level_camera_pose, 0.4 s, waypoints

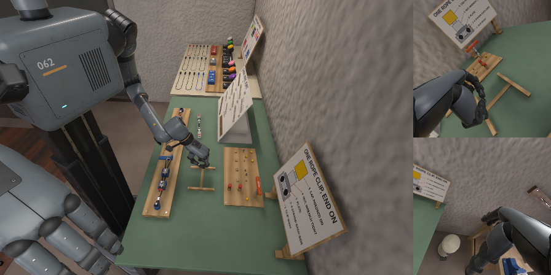R -164 262 106, 0 100 0, 88 0 -47, 96, tips 17 -13 122, 29 106 123, 6 107 125, -18 107 121. L -21 730 596, 1 100 0, -96 1 28, 0, tips 17 -35 107, 25 -55 109, 6 -44 69, -13 -41 61. Base. Camera 794, 1 68 73, 100 -2 0
R459566277500600500588500453096t500500500i500500500m500500500r500500500 L495682399501600500404501528000t500500500i500500500m500500500r500500500 B500500500

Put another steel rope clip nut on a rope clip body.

L470680397500600500404500528000t501496498i500503499m500500501
